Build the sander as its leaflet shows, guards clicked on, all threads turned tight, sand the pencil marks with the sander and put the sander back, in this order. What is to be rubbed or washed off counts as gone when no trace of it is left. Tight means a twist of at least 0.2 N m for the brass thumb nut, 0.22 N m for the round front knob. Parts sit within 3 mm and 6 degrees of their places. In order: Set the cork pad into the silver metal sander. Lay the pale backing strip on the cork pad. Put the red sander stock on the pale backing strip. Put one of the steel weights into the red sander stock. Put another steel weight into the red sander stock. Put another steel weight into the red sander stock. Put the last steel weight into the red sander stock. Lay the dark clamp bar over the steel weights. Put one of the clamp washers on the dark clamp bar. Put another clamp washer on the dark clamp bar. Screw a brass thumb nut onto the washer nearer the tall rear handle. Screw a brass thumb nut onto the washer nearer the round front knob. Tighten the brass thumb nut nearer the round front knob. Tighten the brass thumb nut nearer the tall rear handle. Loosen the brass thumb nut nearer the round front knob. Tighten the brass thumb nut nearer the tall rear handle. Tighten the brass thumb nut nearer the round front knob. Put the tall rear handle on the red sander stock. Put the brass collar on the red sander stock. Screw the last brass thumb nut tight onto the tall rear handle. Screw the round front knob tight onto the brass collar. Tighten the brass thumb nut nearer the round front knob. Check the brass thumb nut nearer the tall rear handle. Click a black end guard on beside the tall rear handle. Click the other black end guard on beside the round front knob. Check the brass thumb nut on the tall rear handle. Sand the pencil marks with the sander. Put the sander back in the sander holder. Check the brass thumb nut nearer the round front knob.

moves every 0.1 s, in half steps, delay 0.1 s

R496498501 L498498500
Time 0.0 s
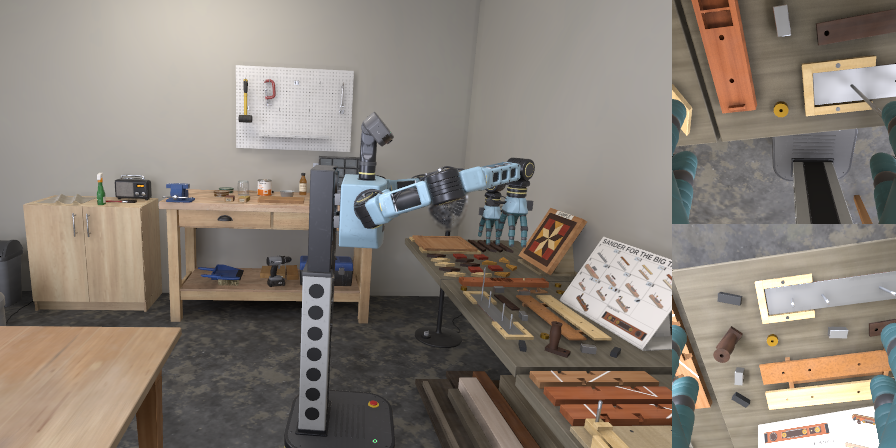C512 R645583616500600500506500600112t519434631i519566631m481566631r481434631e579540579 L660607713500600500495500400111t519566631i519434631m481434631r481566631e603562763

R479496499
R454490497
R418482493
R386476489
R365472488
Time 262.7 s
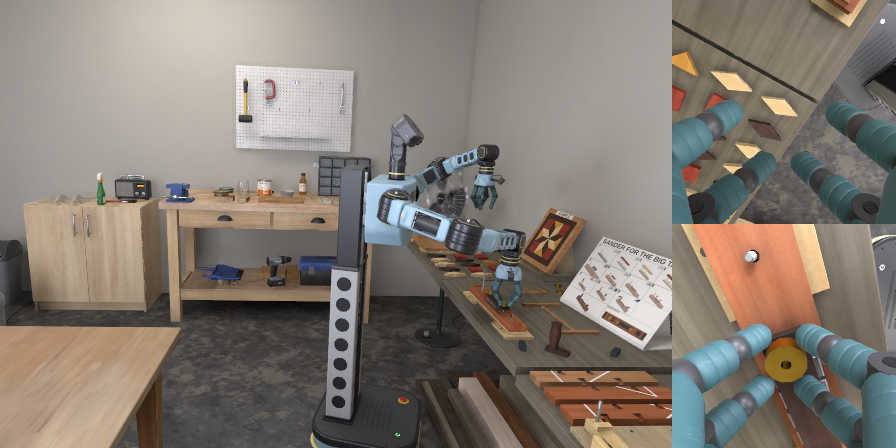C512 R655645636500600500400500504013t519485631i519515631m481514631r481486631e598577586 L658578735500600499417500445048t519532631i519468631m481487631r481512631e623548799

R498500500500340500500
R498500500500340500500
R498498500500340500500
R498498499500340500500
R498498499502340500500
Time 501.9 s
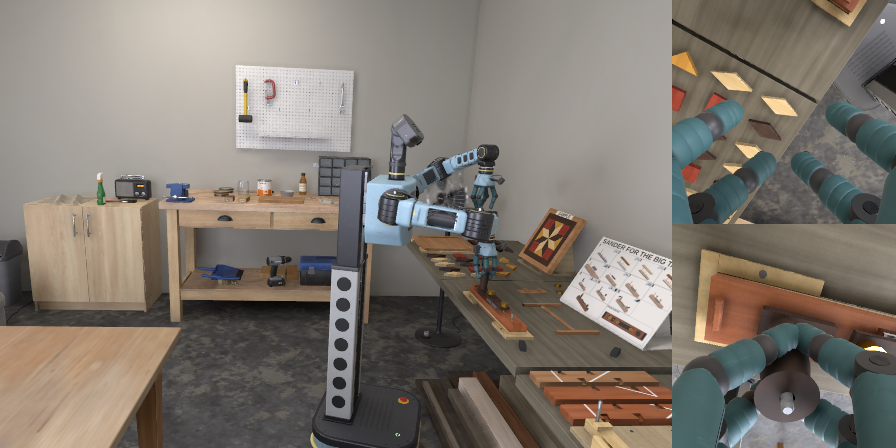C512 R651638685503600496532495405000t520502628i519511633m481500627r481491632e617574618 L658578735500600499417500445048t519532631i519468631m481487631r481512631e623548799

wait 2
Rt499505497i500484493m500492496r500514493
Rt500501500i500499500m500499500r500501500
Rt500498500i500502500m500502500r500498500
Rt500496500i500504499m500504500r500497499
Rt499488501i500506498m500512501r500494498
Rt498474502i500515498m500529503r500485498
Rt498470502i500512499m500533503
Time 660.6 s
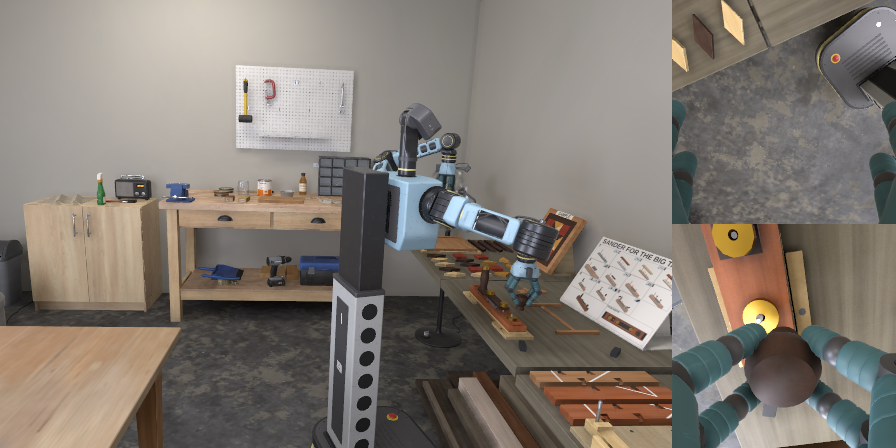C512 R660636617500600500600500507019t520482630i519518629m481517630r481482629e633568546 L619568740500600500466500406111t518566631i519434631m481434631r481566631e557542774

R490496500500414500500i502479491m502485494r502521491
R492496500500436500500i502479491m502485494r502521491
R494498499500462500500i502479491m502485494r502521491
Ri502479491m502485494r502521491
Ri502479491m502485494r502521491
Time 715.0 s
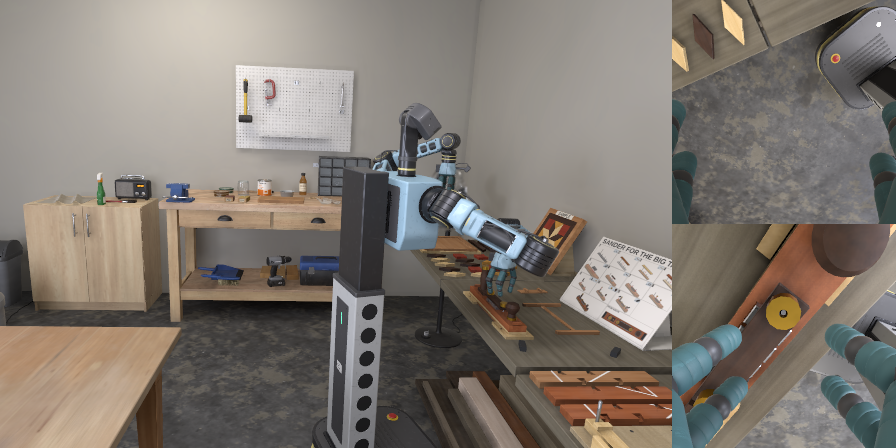C512 R651637640500600499425499433044t518470631i519530631m481530631r481470631e643584564 L619568740500600500466500406111t518566631i519434631m481434631r481566631e557542774

R500546498t500505500i500495500m500495500r500505500e496508501
R498542499t500504499i500495499m500496499
R498536499t500509498i500487497m500487497r500512498
R498524499t500504499i500495499m500496499r500504499
Rt500499501i500501501m500501501r500499501
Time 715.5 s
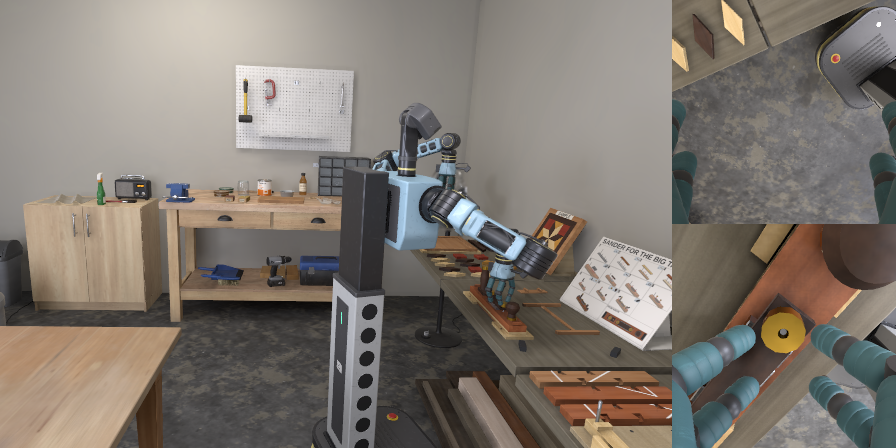C512 R651645640500600499425500433025t518478630i519520630m481520629r481479630e642586564 L619568740500600500466500406111t518566631i519434631m481434631r481566631e557542774

Rt500497501r500496501
hold
Rt500499500
hold
Rt500505500i500494500m500495500r500505500
hold
Rt500505500m500495500
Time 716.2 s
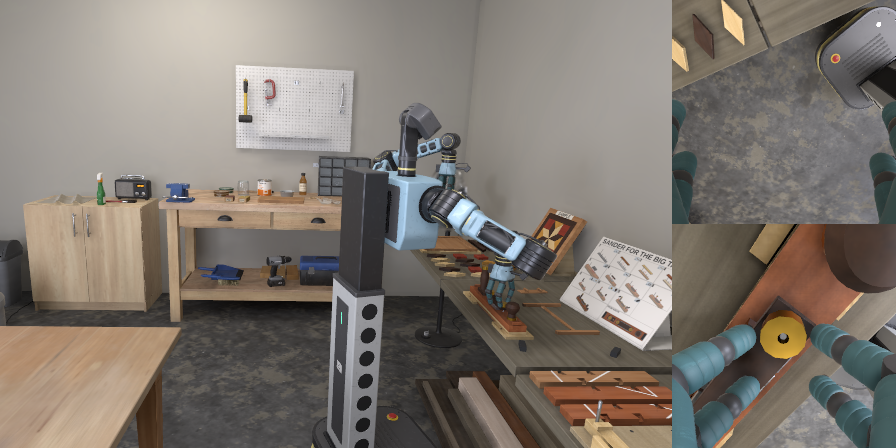C512 R651646640500600500425500433026t518479631i519521631m481522631r481478631e642586564 L619568740500600500466500406111t518566631i519434631m481434631r481566631e557542774

Rt500505500i500494500m500495500r500505500
Rt500505500i500499500m500495500r500504500
Rt500500499m500495500r500504500
Rt500499499m500495500r500504500
Rm500495500r500504500
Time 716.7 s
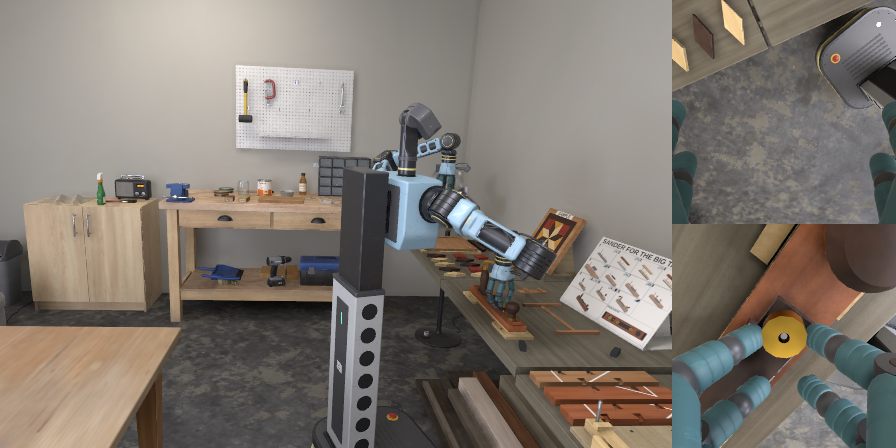C512 R651646640500600500425500433023t518480631i519520632m481515631r481484631e642586564 L619568740500600500466500406111t518566631i519434631m481434631r481566631e557542774

R498500499m500495500r500504500
Rm500495500r500504500
Rm500495500r500504500
Rm500495500r500504500
Rm500495500r500504500
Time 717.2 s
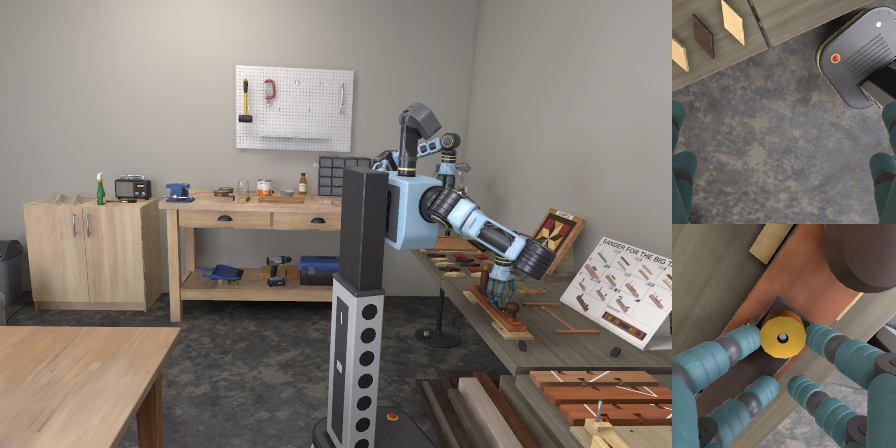C512 R651646640500600500425500433024t518480631i519519632m481508631r481489631e642586564 L619568740500600500466500406111t518566631i519434631m481434631r481566631e557542774

Rm500496500r500504500
Rr500504500
Rt500505499i500490497m500492496r500507497
Rt500516494i500473488m500476485r500522487
Rt500525488i500461476m500465472r500534474
Rt500527486i500459473m500463469r500536471
Rt500527486r500536471
hold
Ri500459473
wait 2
R500498500500504498500
R500498500501508498500
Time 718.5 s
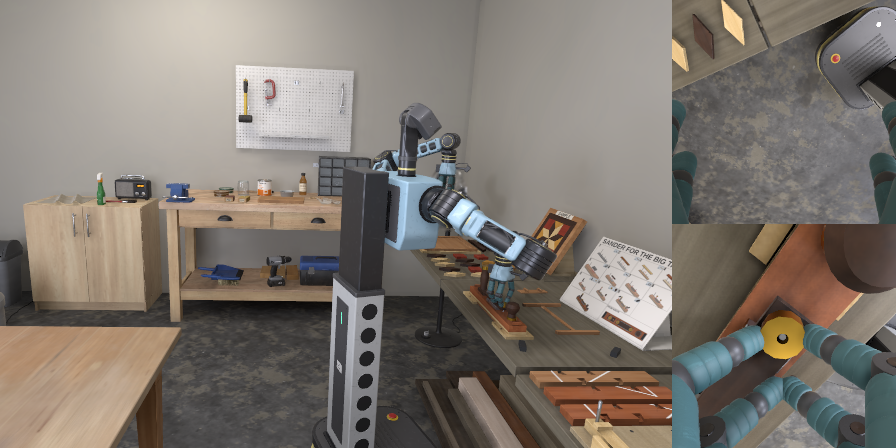C512 R651646640500600500425500433018t518482630i519517631m481504630r481494630e642586564 L619568740500600500466500406111t518566631i519434631m481434631r481566631e557542774

R500498502501510498500
R500498502502512500500
R500498502500514500500
R500498502500516500500
hold
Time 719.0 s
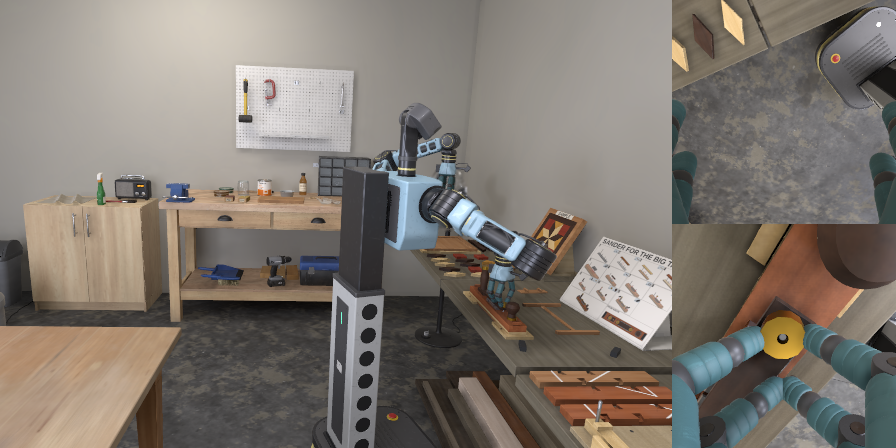C512 R651646640500600500421500439018t518482630i519517631m481504630r481494630e642587564 L619568739500600500466500406111t518566631i519434631m481434631r481566631e557542774

R500498500500508500500
hold
hold
hold
R500498500500504498500
R500498500500508498500
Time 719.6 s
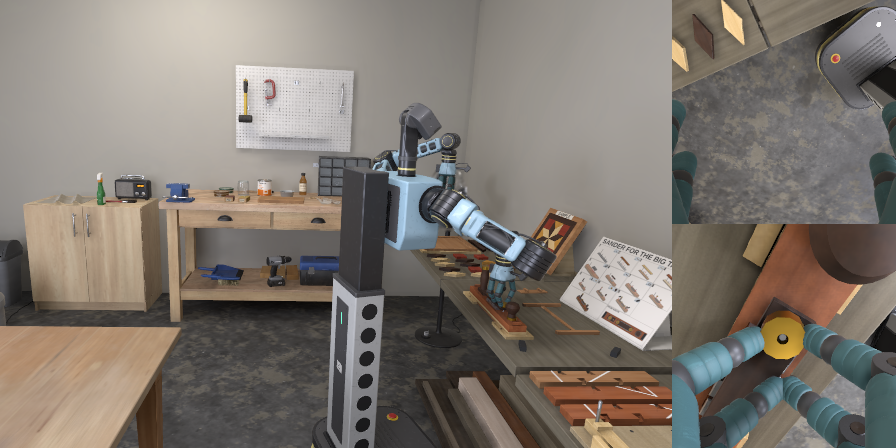C512 R651646640500600500418500442018t518482630i519517631m481504630r481494630e642587564 L619568740500600500466500406111t518566631i519434631m481434631r481566631e557542774

R500498502500512498500
R500498502500512500500
R500498502502510500500
hold
hold
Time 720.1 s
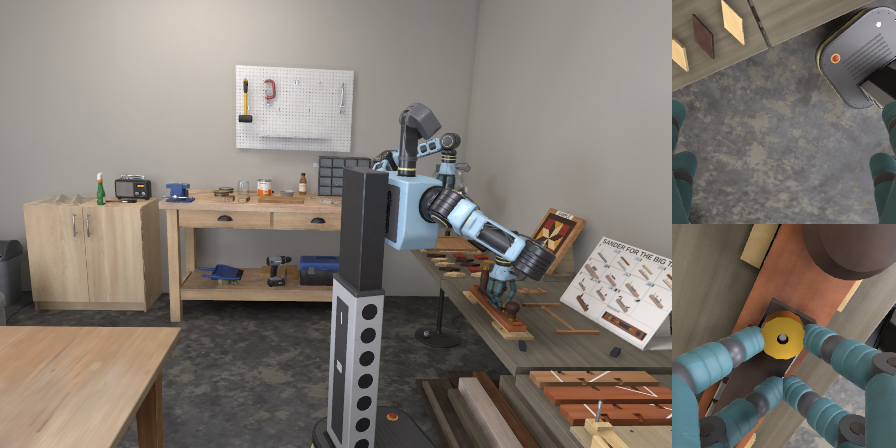C512 R652646640500600500415500448018t518482630i519517631m481504630r481494630e642587565 L619568739500600500466500406111t518566631i519434631m481434631r481566631e557542774

hold
R500498500500508500500
R500498502500514500500
R502498501500520500500
R502498501500524498500
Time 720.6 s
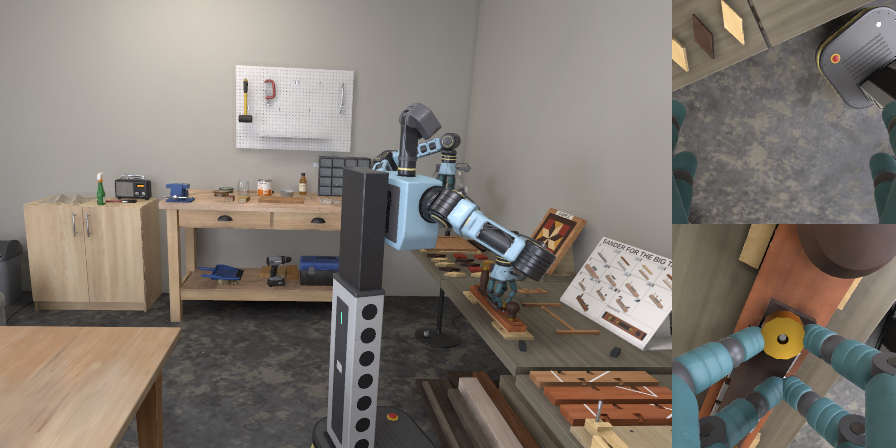C512 R652646640500600500412500452018t518482630i519517631m481504630r481494630e642587565 L619568740500600500466500406111t518566631i519434631m481434631r481566631e557542774

R502498501500528498500
R502498501500530498500
R505498503500534500500t501526487i499459472
R505498503500538500500
R504498501502540500500
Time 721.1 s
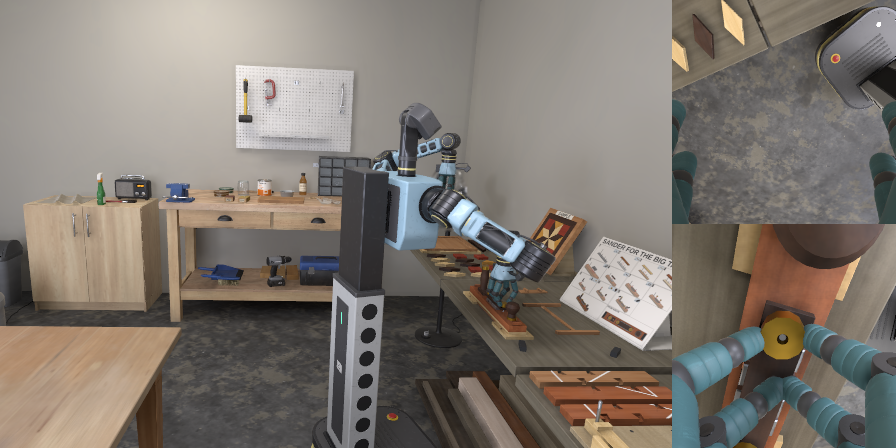C512 R653646641500600500405500469018t518482630i519517631m481504630r481494630e642588565 L619568740500600500466500406111t518566631i519434631m481434631r481566631e557542774

R504498501502542500500
R506498501500542498500
R506498501500542498500
R506498501500542498500
R506498499500540500500
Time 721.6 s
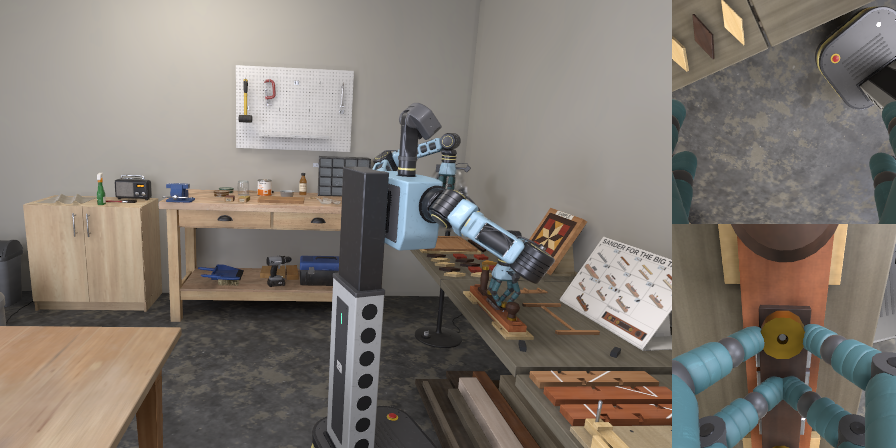C512 R654646641500600500400500497018t518482630i519517631m481504630r481494630e641589566 L619568740500600500466500406111t518566631i519434631m481434631r481566631e557542774

R504498499500534500500
R504498499500526500500i499459472
R502498500500520500500i499459472
R502498500500516500500i499459472
R498500499500496500500i499459472
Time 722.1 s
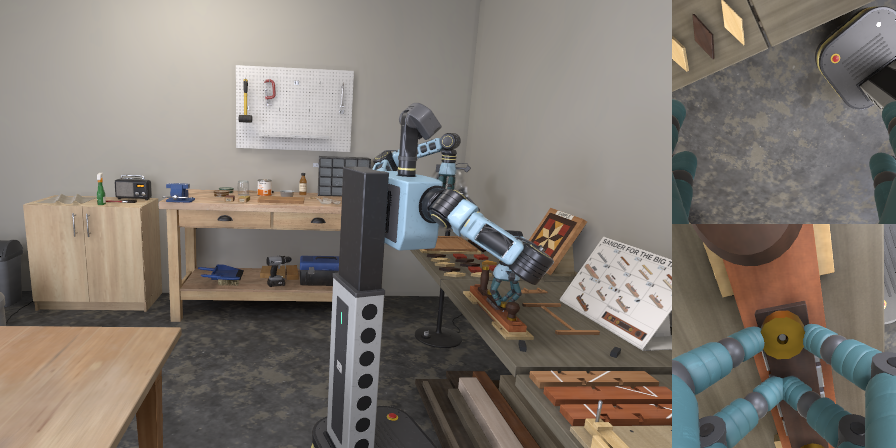C512 R655646641500600500401500516018t518482630i519517631m481504630r481494630e641590566 L619568740500600500466500406111t518566631i519434631m481434631r481566631e557542774

Ri498459472
Ri498459472
Ri498459472
Ri498459472
Ri498459472
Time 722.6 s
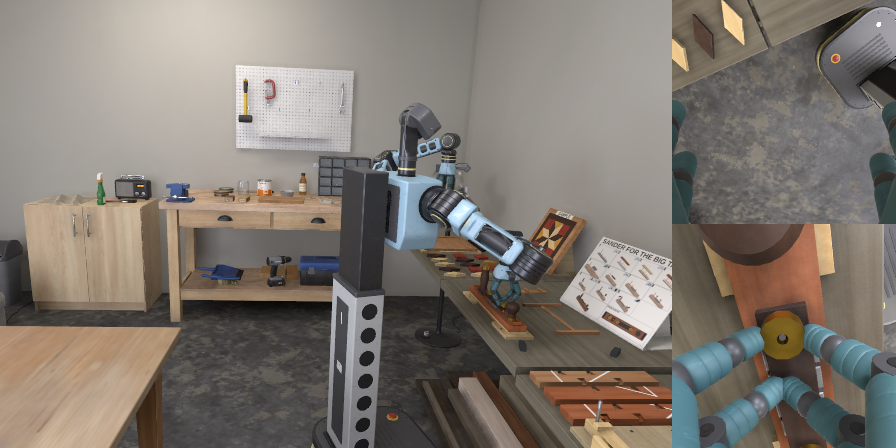C512 R655646641500600500401500512018t518482630i519517631m481504630r481494630e641590566 L619568740500600500466500406111t518566631i519434631m481434631r481566631e557542774

R500498500500506500500i498459472
R500498500500508500500i498459472
R500498500500510500500i498459472
R500498498500510498500i498459472
Ri498459472
Ri498459472
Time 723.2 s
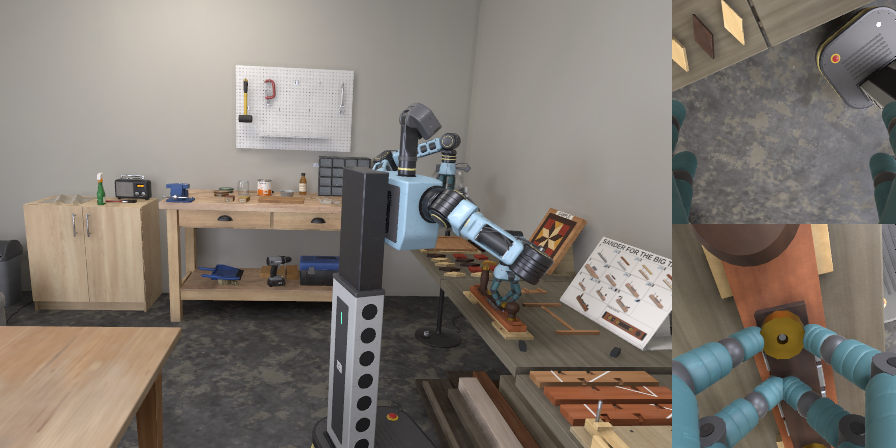C512 R655646641500600500401500517018t518482630i519517631m481504630r481494630e641590566 L619568740500600500466500406111t518566631i519434631m481434631r481566631e557542774

Ri498459472
Ri498459472
Ri498459472
Rt501521490i498465479m500469477r500530478
Rt500508497i499485494m500487493r500513493
Rt500499500i500501500m500501500r500499500
Rt500497500i500503500m500503500r500497500
Rt501496500i500505500m500505500r500495500
Rt501490500i500508499m500518500r500485500
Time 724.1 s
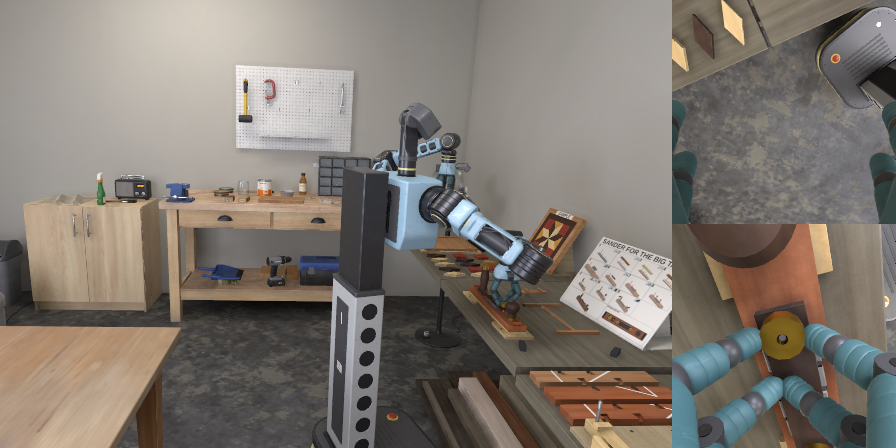C512 R655646641500600500402500518024t517479630i519520631m481506631r481492630e641590566 L619568740500600500466500406111t518566631i519434631m481434631r481566631e557542774

Rt501491501i500508500r500485501
Rt501497501i500504500m500515501r500487501
Rt500503501
Ri500499500
Rt500502500
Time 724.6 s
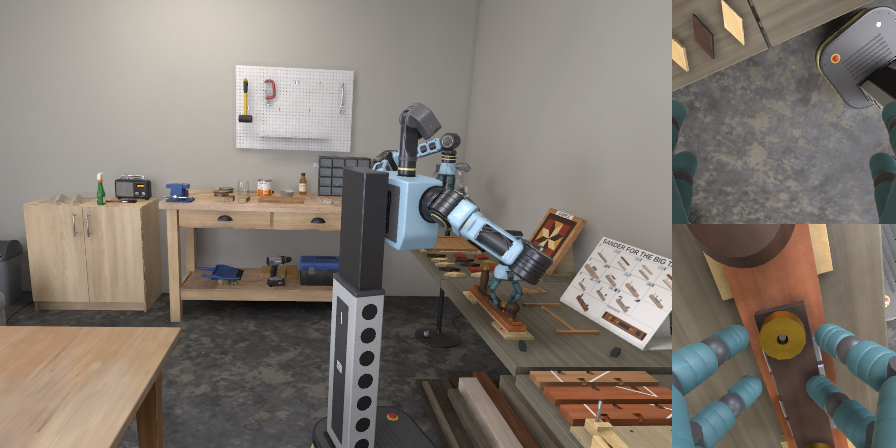C512 R655646641500600500402500518036t518474631i519526631m481524631r481476631e641590566 L619568740500600500466500406111t518566631i519434631m481434631r481566631e557542774

Rm500501500
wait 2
R500488500
R500472500
R500450500
R498438500500498500500
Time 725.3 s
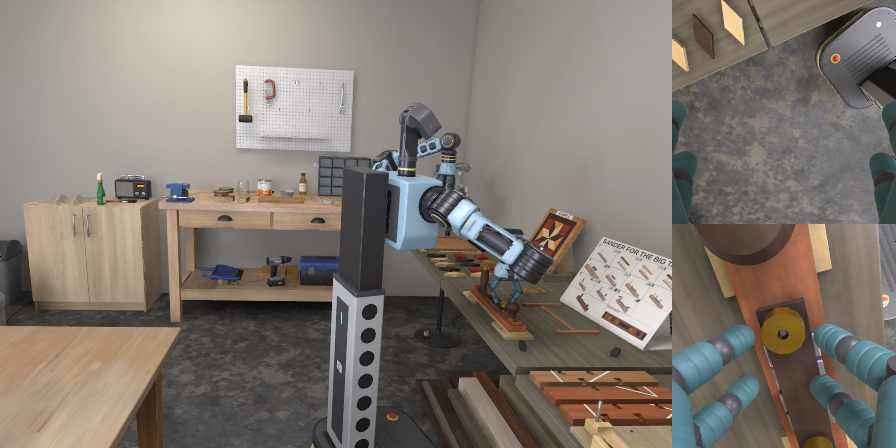C512 R655643641500600500402500518034t518475631i519525631m481525631r481476631e641589566 L619568740500600500466500406111t518566631i519434631m481434631r481566631e557542774

R497448505500482500500
R497470513500460500500
R496490524500432500500
R495500530500410500500
R495504536500392500500
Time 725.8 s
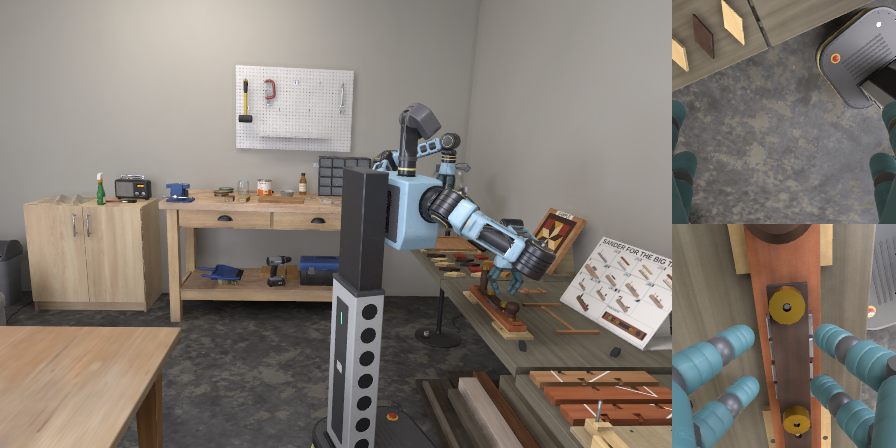C512 R655637644500600500401500488034t518475631i519525631m481525631r481475631e644587569 L619568740500600500466500406111t518566631i519434631m481434631r481566631e557542774

R495504536500384500500
R495504536502380500500
R495502536502380500500
R496502534502380500500
R496502532500380500500
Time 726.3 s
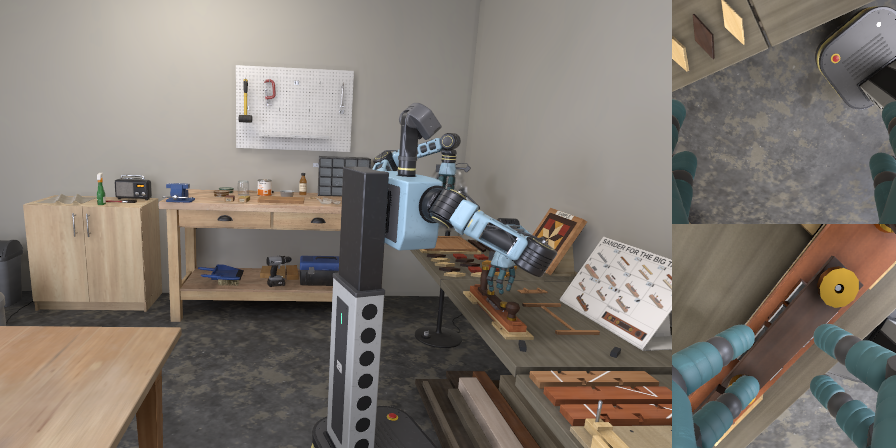C512 R654638652500600500440500420034t518475631i519525631m481525631r481475631e647587575 L619568740500600500466500406111t518566631i519434631m481434631r481566631e557542774

R497500530500380500500
R497500528502380500500
R498498525502380500500
R499498523502378500500
R499498521502378500500
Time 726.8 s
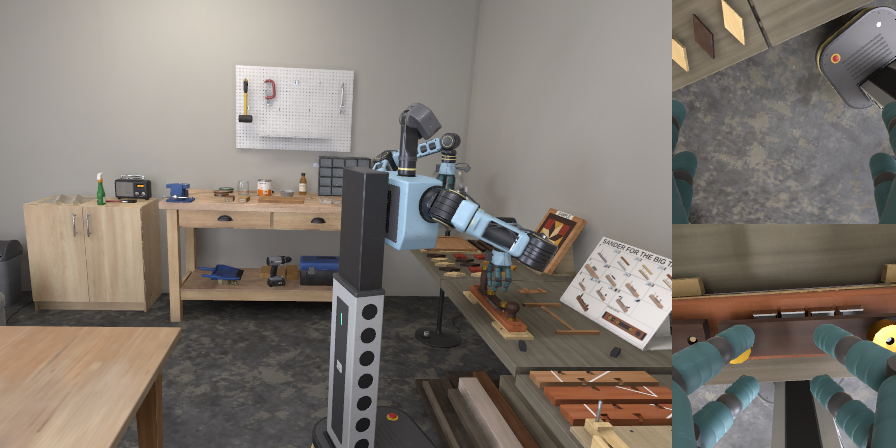C512 R654638657500600500518500402034t518475631i519525631m481525631r481475631e650584581 L619568740500600500466500406111t518566631i519434631m481434631r481566631e557542774

R500498518502378500500
R500498516502380500500
R501496514502380500500
R501496512500380500500
R501494512500378500500
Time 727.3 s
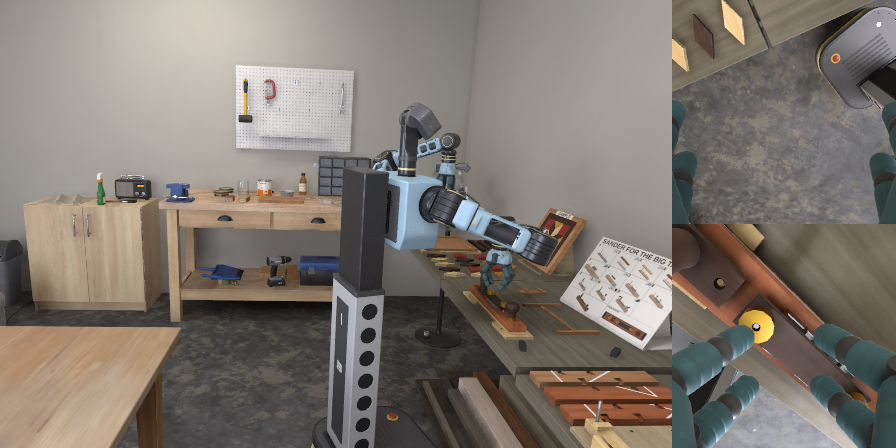C512 R654637661500600500585500447034t518475631i519525631m481525631r481475631e652581584 L619568740500600500466500406111t518566631i519434631m481434631r481566631e557542774

R502494510500378500500
R504492507502378500500
R505492503502380500500
R505492503502382500500
R504492501500390500500
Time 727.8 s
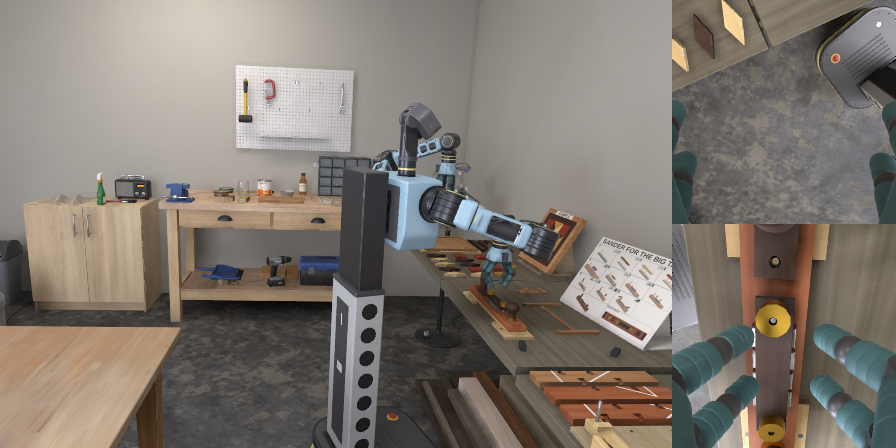C512 R655636663500600500596500527034t518475631i519525631m481525631r481475631e654578586 L619568740500600500466500406111t518566631i519434631m481434631r481566631e557542774

R502494501500400500500
R502494500500422500500
R500496500500446500500
R500498498500468500500
hold
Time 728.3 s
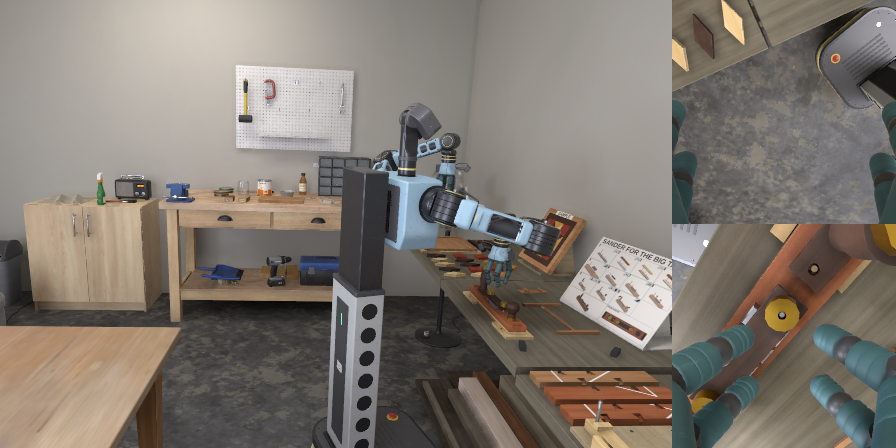C512 R656635663500600500570500571034t518475631i519525631m481525631r481475631e654576586 L619568740500600500466500406111t518566631i519434631m481434631r481566631e557542774

hold
hold
hold
R500516498
R500532498
R500544498
